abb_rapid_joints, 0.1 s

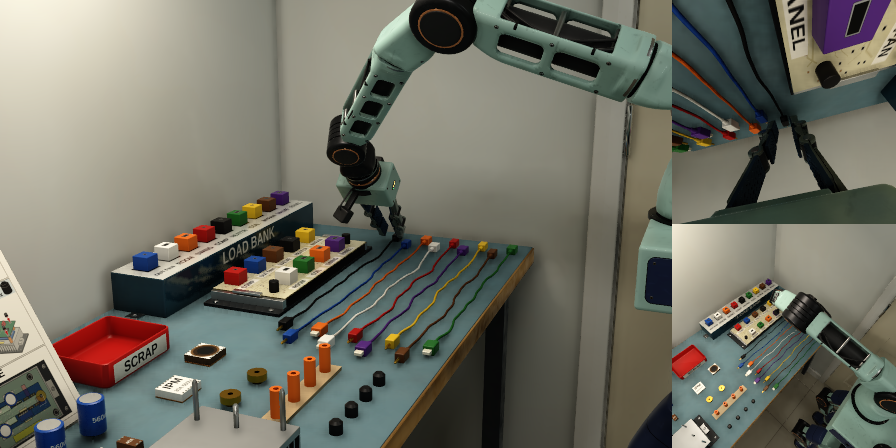R joints -14 66 -38 83 -18 35 -78, 591 -300 40, 0 -70 -71, 100 0 0, 23. Torso joints 378. Base. Camera 20 1166 479, 41 -87 -27, -91 -42 -1
MoveAbsJ [-13.9,66.1,-38.4,83.0,-17.9,34.7,-78.4], vmax, fine, tool0;
g_MoveTo 23.2;
Set_torso [377.8];
Set_base [0.0,0.0,0.0];

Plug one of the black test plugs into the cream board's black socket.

MoveAbsJ [-11.4,67.7,-37.9,81.3,-18.1,33.3,-78.8], vmax, fine, tool0;
